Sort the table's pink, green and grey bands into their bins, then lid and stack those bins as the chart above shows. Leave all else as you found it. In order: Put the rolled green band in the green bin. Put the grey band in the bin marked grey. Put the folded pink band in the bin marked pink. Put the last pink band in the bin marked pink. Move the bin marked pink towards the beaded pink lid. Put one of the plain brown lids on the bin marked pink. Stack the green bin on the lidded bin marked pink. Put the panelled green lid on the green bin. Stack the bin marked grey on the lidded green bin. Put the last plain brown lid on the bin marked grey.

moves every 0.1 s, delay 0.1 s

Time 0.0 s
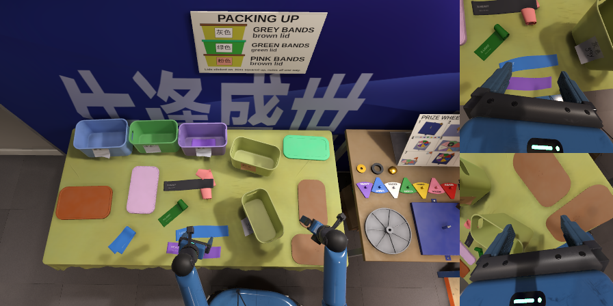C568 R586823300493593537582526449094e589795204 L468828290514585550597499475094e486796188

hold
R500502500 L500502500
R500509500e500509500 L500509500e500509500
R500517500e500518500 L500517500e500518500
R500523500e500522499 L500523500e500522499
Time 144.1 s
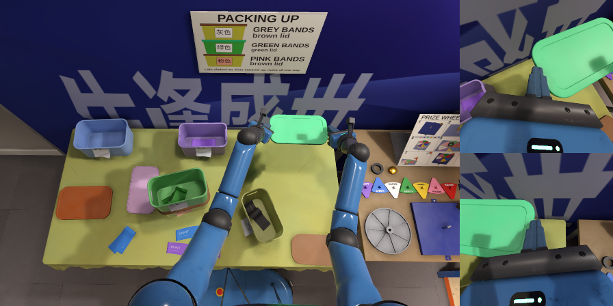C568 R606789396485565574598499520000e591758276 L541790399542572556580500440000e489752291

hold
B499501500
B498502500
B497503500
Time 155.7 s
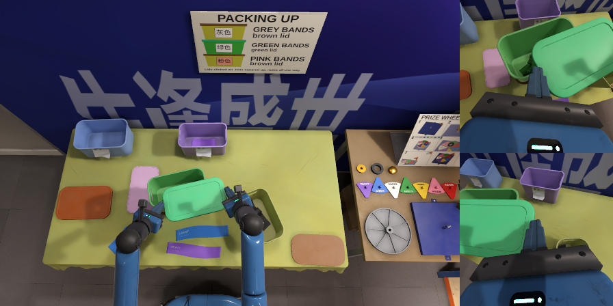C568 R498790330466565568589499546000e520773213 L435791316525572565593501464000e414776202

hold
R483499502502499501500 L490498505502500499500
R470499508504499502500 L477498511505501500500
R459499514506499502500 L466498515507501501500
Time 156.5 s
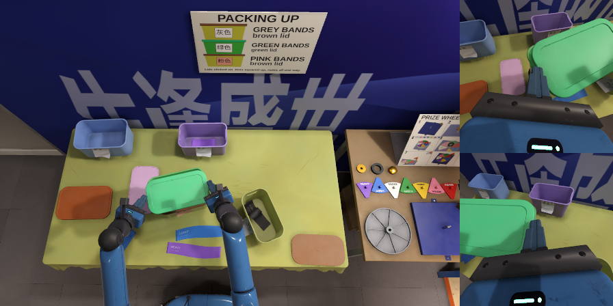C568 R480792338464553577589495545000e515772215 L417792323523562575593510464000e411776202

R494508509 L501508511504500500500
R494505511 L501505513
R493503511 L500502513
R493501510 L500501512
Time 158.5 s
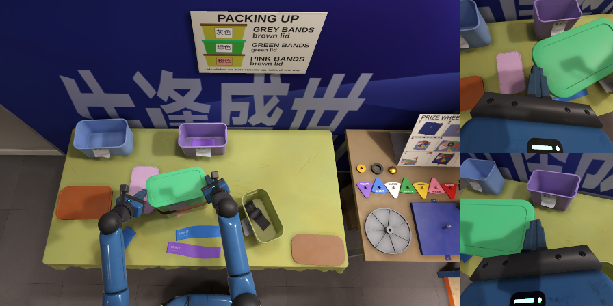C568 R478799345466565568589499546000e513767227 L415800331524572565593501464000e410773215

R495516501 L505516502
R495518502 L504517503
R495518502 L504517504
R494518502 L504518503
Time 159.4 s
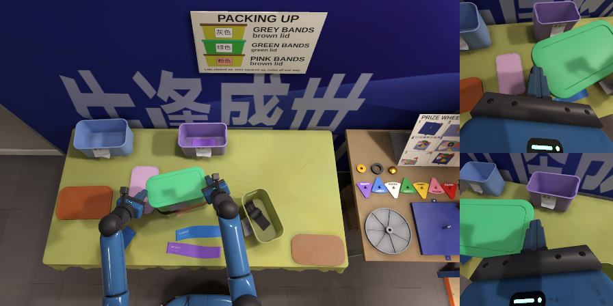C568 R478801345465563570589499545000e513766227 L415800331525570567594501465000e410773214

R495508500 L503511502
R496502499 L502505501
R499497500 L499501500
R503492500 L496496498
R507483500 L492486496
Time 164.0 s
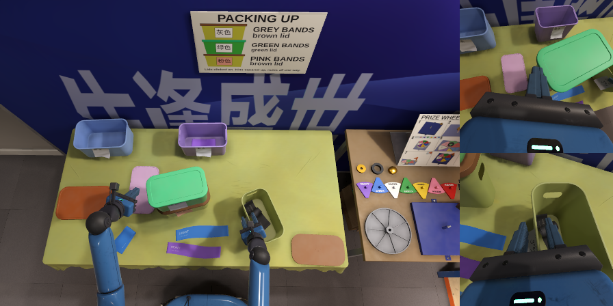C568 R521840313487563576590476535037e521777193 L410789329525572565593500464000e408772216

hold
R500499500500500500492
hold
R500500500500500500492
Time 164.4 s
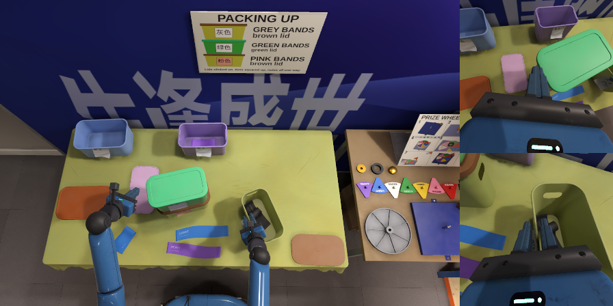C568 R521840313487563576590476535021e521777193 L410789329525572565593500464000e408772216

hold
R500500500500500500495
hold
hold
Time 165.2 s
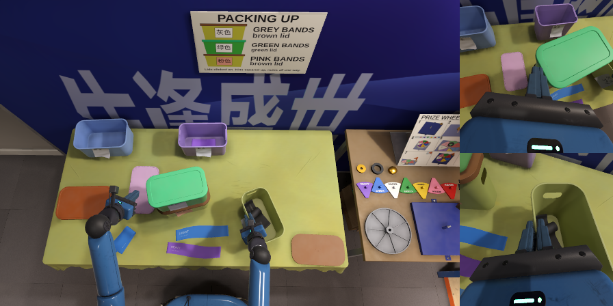C568 R521835313487564576590476536010e521777192 L410789325525572565593500464000e408773214

R494452503501489499500 L499499467
R493448505501487500500 L499499473
R492447507500486500500 L500500484
R492448507500486500500 L500501494
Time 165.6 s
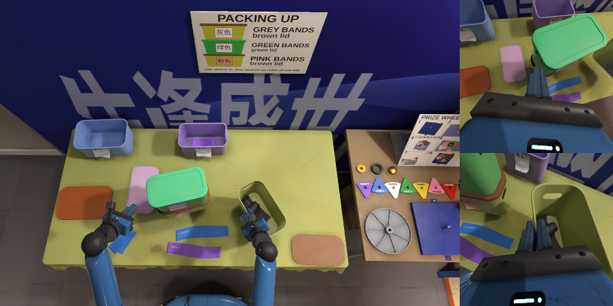C568 R518814314474564573583476550010e521777192 L410789312525572565593500464000e410776202

R492448508501486500500
R493448507501485500500
R493447507500485500500
R493447506500485500500
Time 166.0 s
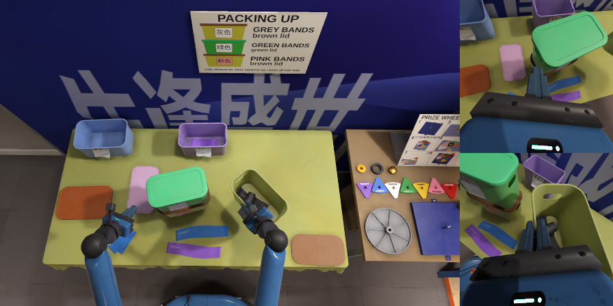C568 R515792317459564565570476567010e523775201 L410789312525572565593500464000e410776201

R492448507501485500500
R489449508501484500500
R483453510500483500500
R476459511500483500500
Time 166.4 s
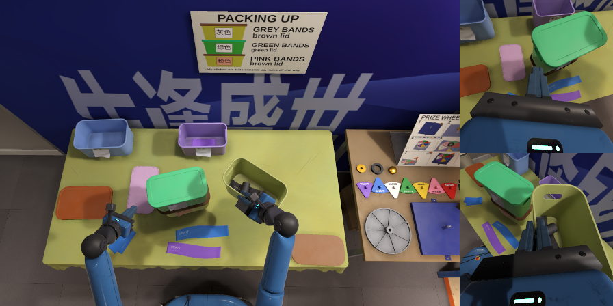C568 R510769321445564554552476582010e527771218 L410789312525572565593500464000e410776201

R469467512501483500500
R464475512501482500500
R460483512501483500500
R457491512501485500500
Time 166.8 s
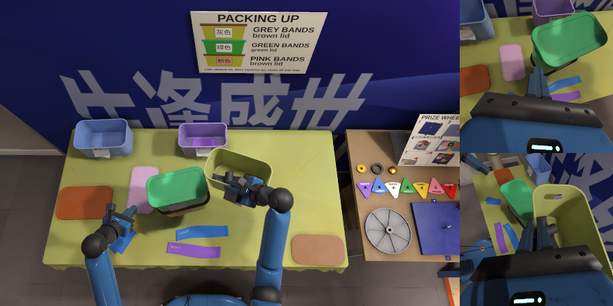C568 R496757326432564537528476593010e528762235 L410789312525572565593500464000e410776201

R455497511500485500500
R455500512500486500500
R456500513501486500500
R456500513501486500500
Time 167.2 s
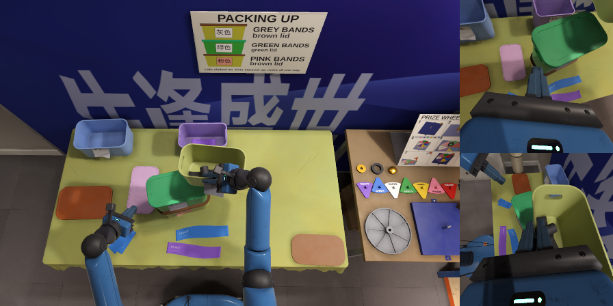C568 R476756332426564520507477597010e521754246 L410789312525572565593500464000e410776201

R456500513501486500500
R456501514501487500500
R461501513501488500500
R469500511501490500500
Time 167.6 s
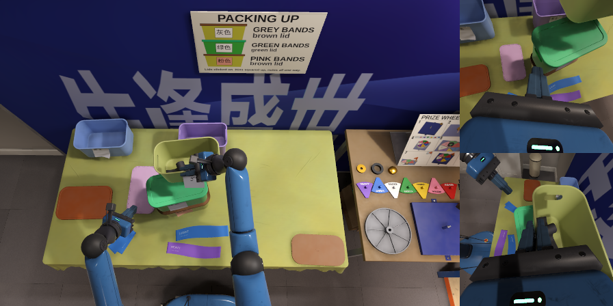C568 R459756337423563506488476596010e513742257 L410789312525572565593500464000e410776201

R480499507501494500500
R493499503
hold
hold
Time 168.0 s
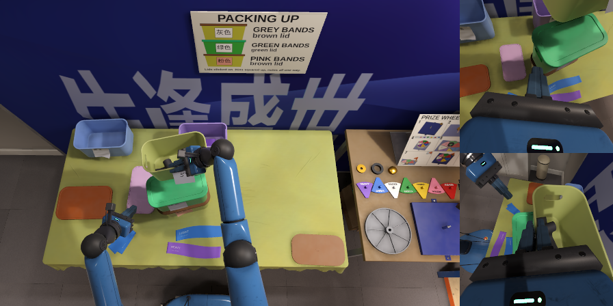C568 R449756340423563498478476595010e508732263 L410789312525572565593500464000e410776201

hold
hold
hold
L499500500
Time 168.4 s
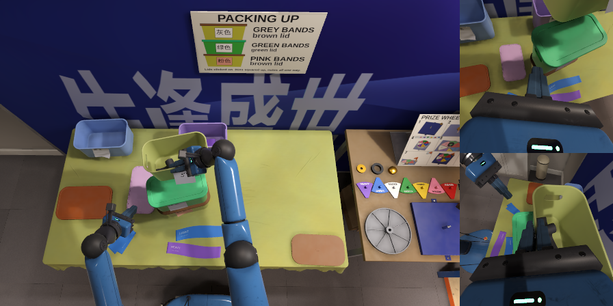C568 R450756340423563498478476595010e508732263 L410789312525572565593500464000e410776201

hold
R500499499
hold
hold
R498502489501499500500
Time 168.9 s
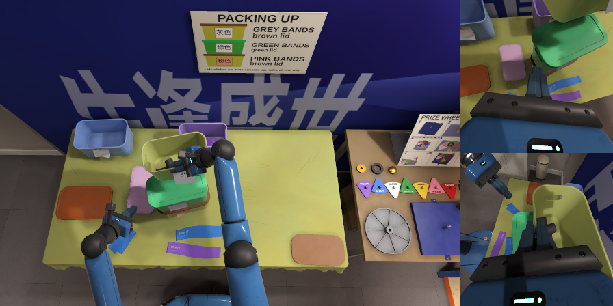C568 R450756340423563498478476595010e508732263 L410789312525572565593500464000e410776201

R496506477501498501500
R494510466500498502500
R494511461500498503500
R495513465501497503500
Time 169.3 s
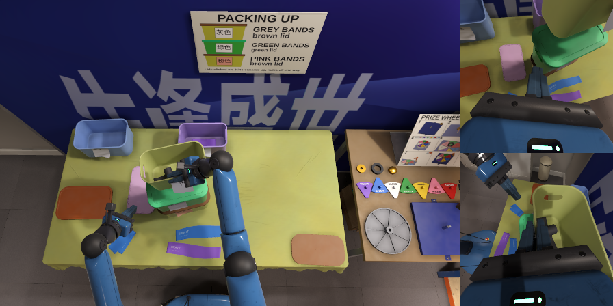C568 R448760329422562497477475594010e508742257 L410789312525572565593500464000e410776201

R496513474 L500499499
R497513486500499501500
R499512496
R500507501
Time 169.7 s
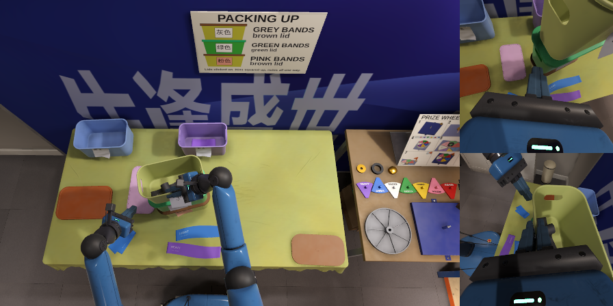C568 R446766320420560495475474593010e508752247 L410789312525572565593500464000e410776201

hold
hold
hold
R501501500500500500535
hold
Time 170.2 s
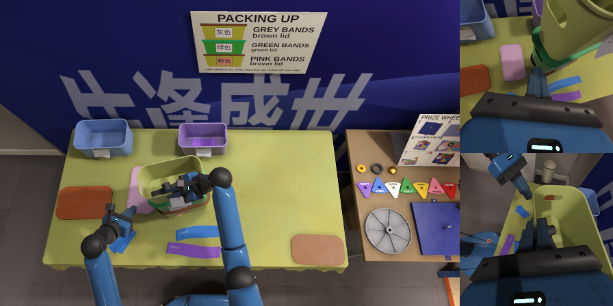C568 R446766320420560495475474593010e508752247 L410789312525572565593500464000e410776201

hold
hold
R500500500
hold
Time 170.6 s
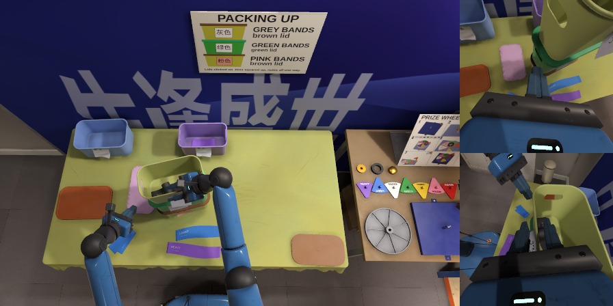C568 R446767320420560495475474593038e508752247 L410789312525572565593500464000e410776201

R500498499
R500490497
R501480495
R502472494500501499500
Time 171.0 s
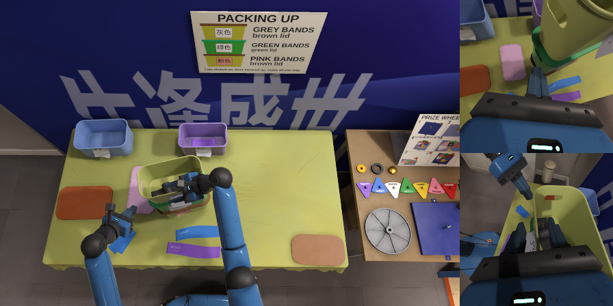C568 R446765320420560495475474593045e508752247 L410789312525572565593500464000e410776201

R502469493499502498500
R502472493499502497500
R502478494499502497500
R501487497500502498500
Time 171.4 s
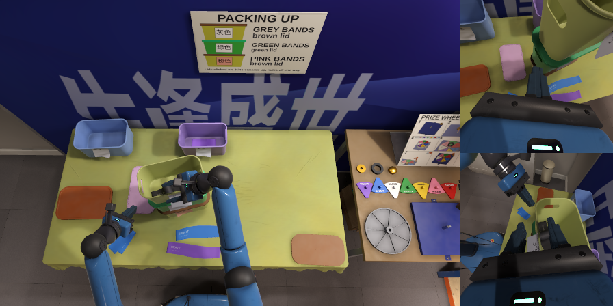C568 R447753317422562497477475594045e508751248 L410789312525572565593500464000e410776201

hold
hold
hold
R513503498500503501460 L515500497500503499500
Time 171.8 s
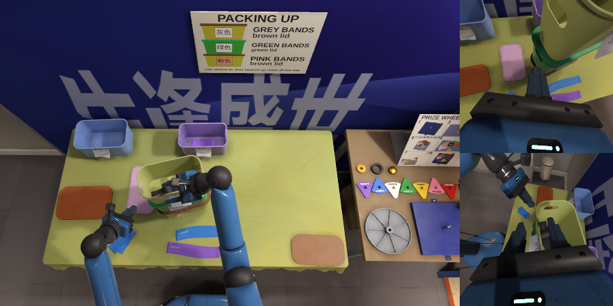C568 R447750316423564498478476594045e507751248 L410789312525572565593500464000e410776201

R528506495499506501460 L531501495501505498500
R540509492499509502460 L544501492502507498500
R548511490499511502500 L553501491502508499500
R551512490499511502469 L556502490502508498500
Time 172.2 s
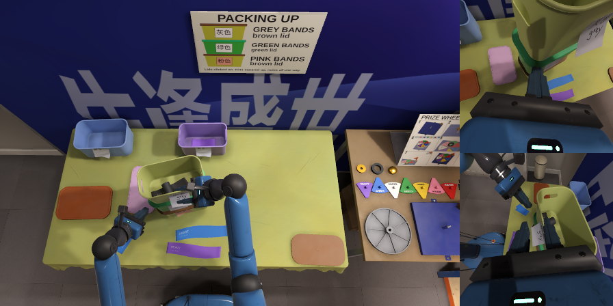C568 R458752314422563505486476596031e513756243 L421790310531570564591498458000e412776198

R550512491498511502500 L555502491502509498500
R549512491498511502500 L554502491502509498500
R548512491499511502500 L553502491502509497500
R549513491499511502500 L553502491502509497500
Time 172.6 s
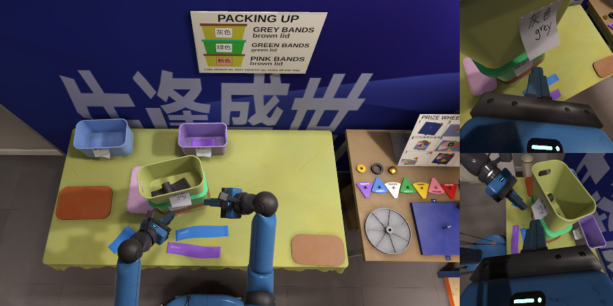C568 R483758310422560519506478597000e523764232 L449791305542568561583498445000e413777195

R549513491498511502500 L554502490502509498500
R550512491498511502500 L555502490502509498500
R550512491499511501500 L555501491502509498500
R550512491499511501500 L554502491502508497500
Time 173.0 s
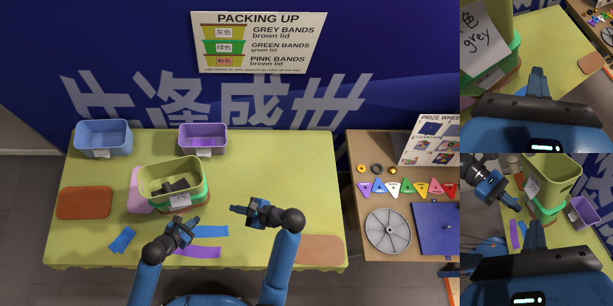C568 R505764306424558531524481595000e530769222 L473792301552564556575497434000e415777196

R550512491499512502500 L553502491502508497500
R550512491499512502500 L553502490502509498500
R550512491498511501500 L554501490502509498500
R550513491498511502500 L554502490502509498500
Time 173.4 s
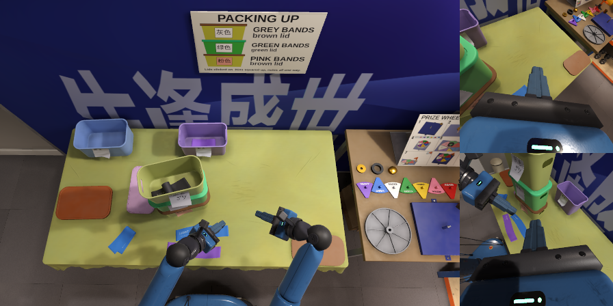C568 R527769302429556543541483590000e534771214 L497793297561561551566497425000e420776200

R550513491499512502500 L554502491502509498500
R550512491499512501500 L554501491501509498500
R550512491498511501500 L553501490501509497500
R551512491498511502500 L553502490502509497500
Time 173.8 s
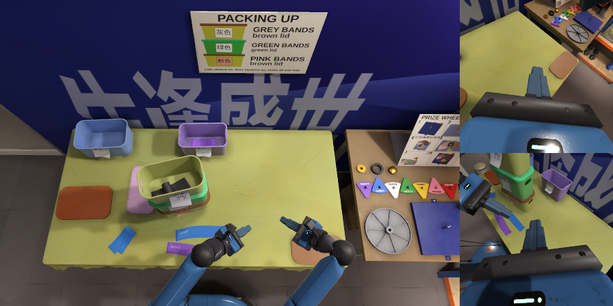C568 R550775297436555554557486581000e539772209 L521794293569558544555497417000e428774207

R551512491499512502500 L553502491502508498500
R551512491499512501500 L554501491502508498500
R551512490499511501500 L553501490502509498500
R551512490499511502500 L553502490502509498500
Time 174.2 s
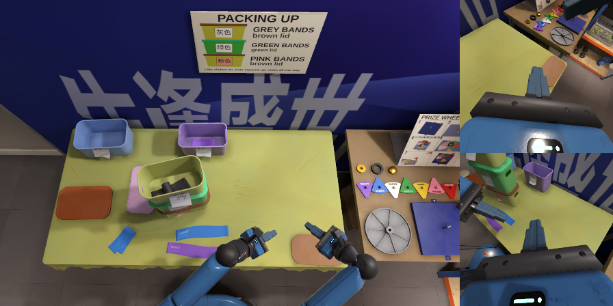C568 R569780294444555562569490572000e545771207 L542795289575555537546498411000e439769213

R551512490498512502500 L551502491502508498500
R551512490498512501500 L542501493501507498500
R551512490499512501500 L531500495501505499500
R550512490499512501500 L516500498
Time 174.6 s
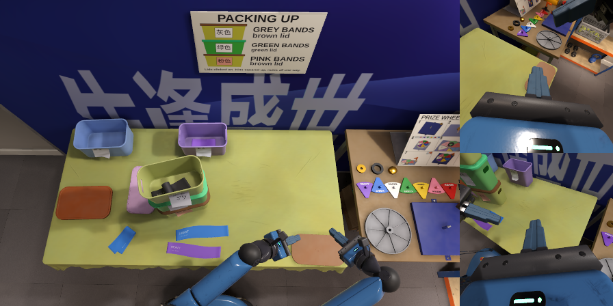C568 R595786289455554571582494557000e553768207 L565796285581552528534499406000e453762219

R550512490498512502500 L504500499500501499500
R550512490498512502500
R551511490499511501500 L499499500500500500500
R551512490499511501500 L500499500
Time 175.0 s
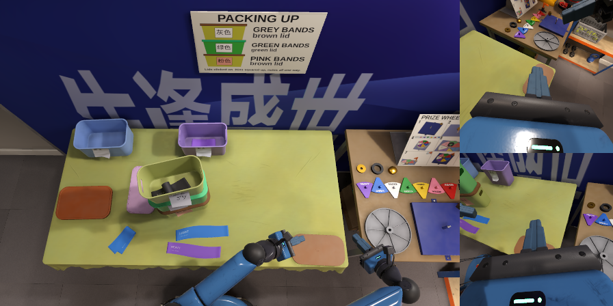C568 R615791285464555576590497544000e564763206 L568796284582551527532500405000e456759221

R550512490498512501500
R542510491498510501500
R531507494499507501500
R516503497
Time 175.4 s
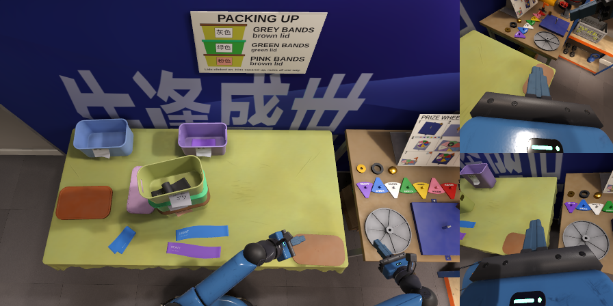C568 R638796280476555580596500528000e576755206 L568796284581551528532500405000e456759221

R504500499500502499500
hold
hold
hold
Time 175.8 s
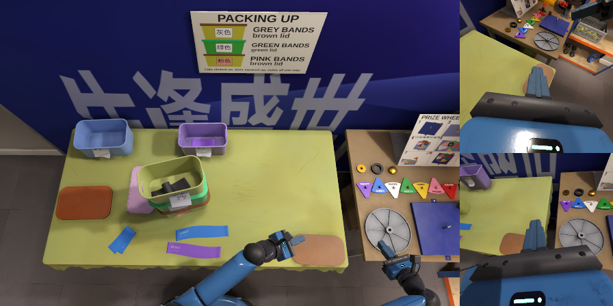C568 R640797280479555581597500526000e578753206 L568796284581551528532500405000e456759221

L500500500
hold
L501500500
hold
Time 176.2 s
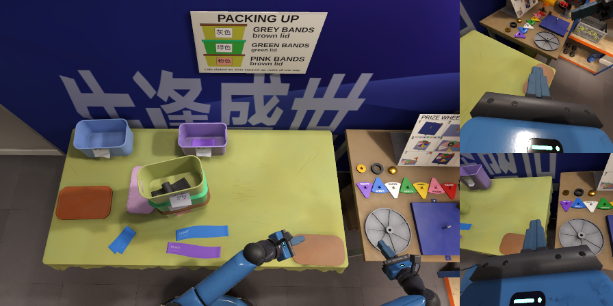C568 R640797280479555581597500526000e578754206 L568796284581551528532500405000e456759221

hold
L499500500
hold
R500501500 L500501500
R500504500e501504500 L500504500e500504500
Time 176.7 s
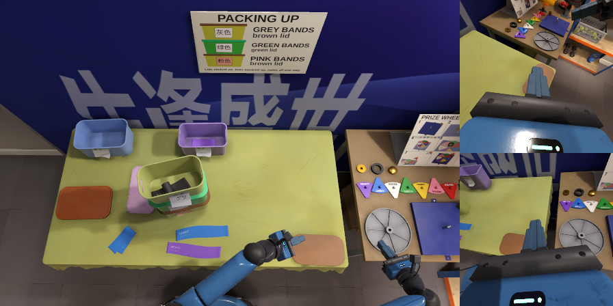C568 R640797280479555581597500526000e578754206 L568796284581551528532500405000e456759221

R500508500e500509500 L500508500e500510500
R500513500e500514500 L500513500e500515500
R500517500e500518500 L500517500e500518500
R500521500e500520500 L500521500e500520500
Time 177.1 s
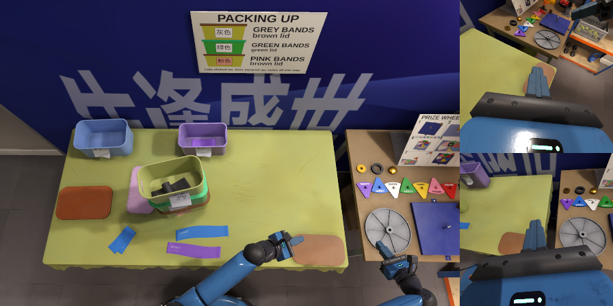C568 R640802280479555580597500526000e578757206 L568801284581551528532500405000e456763221

R500524500e501520500 L500525500e500520500
R500525500e501519501 L500525500e500520500
R500522500e501519500 L499521500e500520500
R500519500e500519500 L499519500e500520500
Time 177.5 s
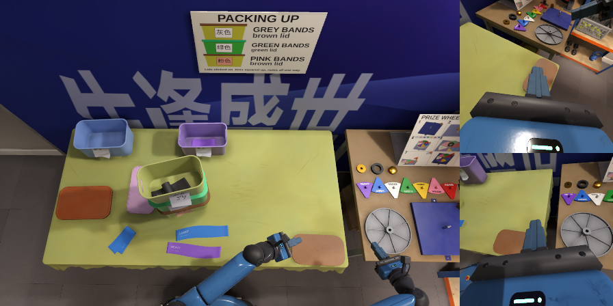C568 R640812280479555581597500526000e578766206 L568811284581551528532500405000e456771221

R500517499e500520500 L500518499e500520500
R499518499e500520500 L500519499e500520500
R499519500e500519500 L500518500e500520500
R500520500e501519501 L500520500e500520500
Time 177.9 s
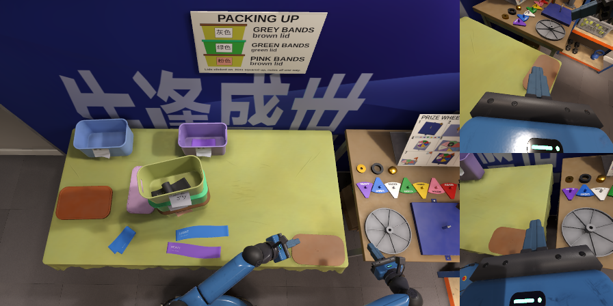C568 R640821280479555581597500526000e578775206 L568820284581551528532500405000e456780221

R500519500e501520500 L500519500e500520500
R500518500e500520500 L500518500e500520500
R500519500e500519500 L499519500e500520500
R499520500e501519500 L499520500e500520500
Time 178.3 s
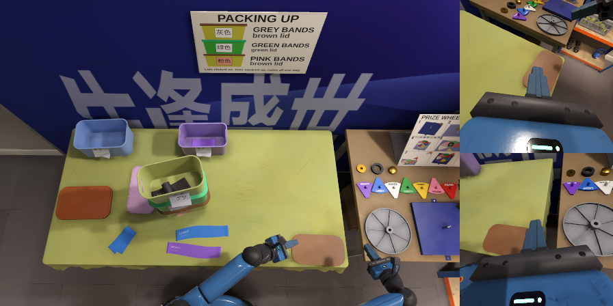C568 R640829280479555581597500526000e578783206 L568829284581551528532500405000e456789221

R500518500e500519500 L500519500e500520500
R500519500e500520500 L500519500e500520500
R500519499e500520500 L500518500e500520500
R499519499e500520500 L500519500e500520500
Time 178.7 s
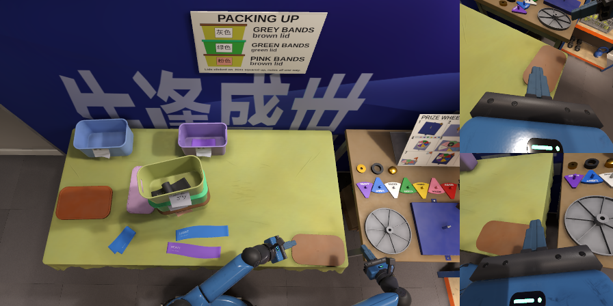C568 R640837280479555581597500526000e578792206 L568836284581551528532500405000e456798221

R500519500e500519500 L500519500e500520500
R500519500e501519501 L500519499e500520500
R500519500e501519500 L500519499e500520500
R500519500e500520500 L500520500e500520500
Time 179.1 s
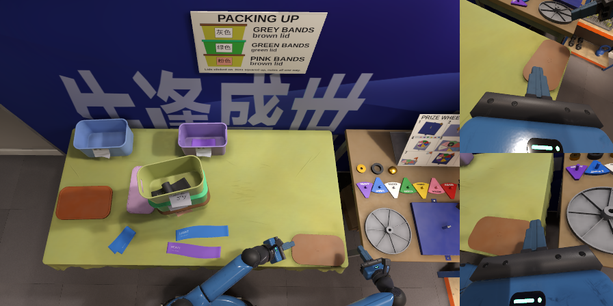C568 R640846280479555580597500526000e578801206 L568845284581551528532500405000e456806221

R500519500e500520500 L500520500e500521500
R499519500e500520500 L500519500e500521500
R499519500e500520500 L499518500e500520500
R500516500e500520500 L499516500e499520500
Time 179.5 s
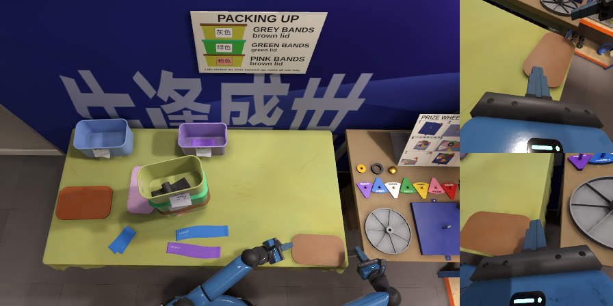C568 R640856280479555581597500526000e578810206 L568855284581551528532500405000e456815221

R500511500e500518500 L500512500e499519500
R500507499e500512500 L500507500e500512500
hold
hold
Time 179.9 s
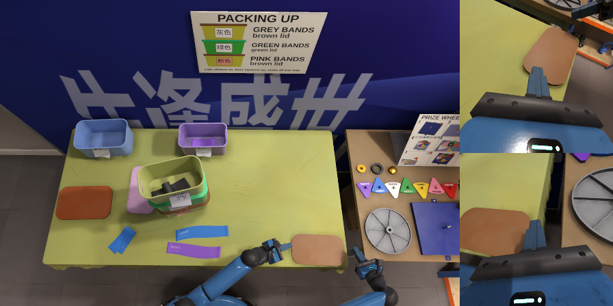C568 R640860280479555580597500526000e578817206 L568859284581551528532500405000e456823221

R499500500
hold
hold
R495512500 L501513500
R491523500500499500500 L503524499
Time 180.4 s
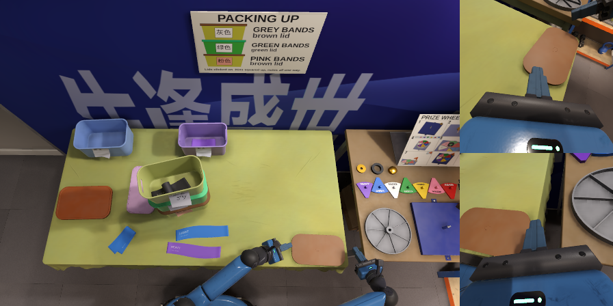C568 R640860280479555581597500526000e578817206 L568859284581551528532500405000e456823221

R490524500 L504525499
R491518500 L506519500
R490511500 L508511500
R490503500 L509503499500499500500
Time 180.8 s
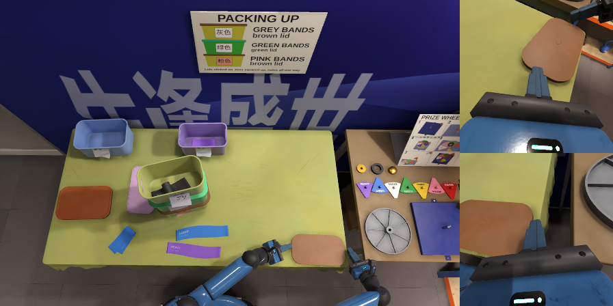C568 R636869280478555580596500527000e576819206 L570869284581551527532500405000e459820222

R493500500
L503499499
hold
hold
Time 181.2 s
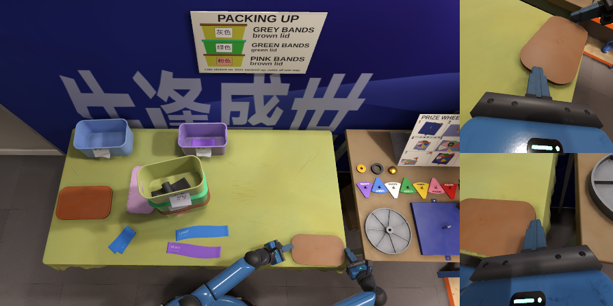C568 R634870280479555581597499526000e573821205 L572870284581551528533500406000e461818223

R496494501 L504491499
R496486501 L504484499
R496483500 L503480499
R495485500 L503482499
